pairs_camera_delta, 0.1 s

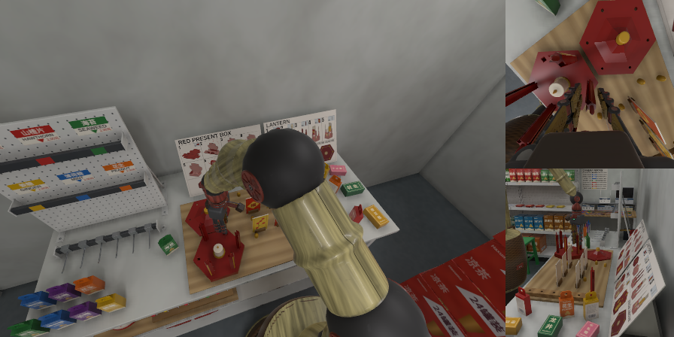R -120 227 888, 0 66 75, 22 -73 65, 34. Camera 945, 0 -66 -75

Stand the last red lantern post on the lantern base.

position x=+0 y=-9 z=-10
